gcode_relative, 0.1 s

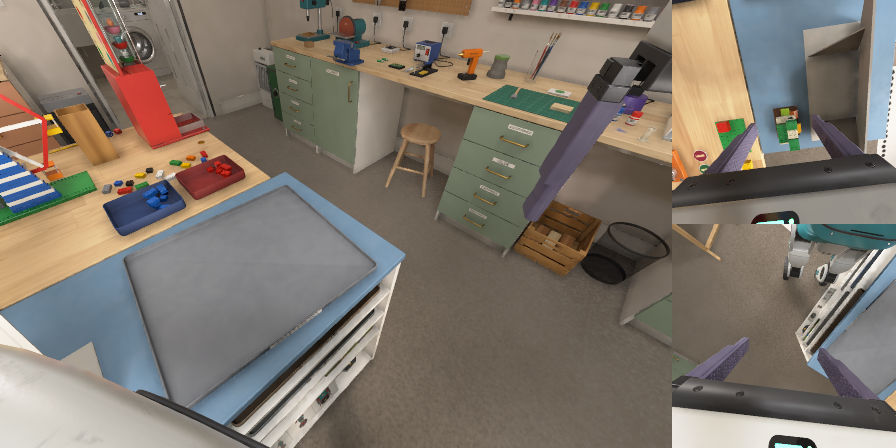R 410 -163 1188, 0 0 -100, 0 100 0, 128. L 14 769 1057, 0 0 -100, -43 -90 0, 100. Base. Head 20 45. Camera 146 28 1368, 66 24 -71, 34 -94 0

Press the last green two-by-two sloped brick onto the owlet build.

M2
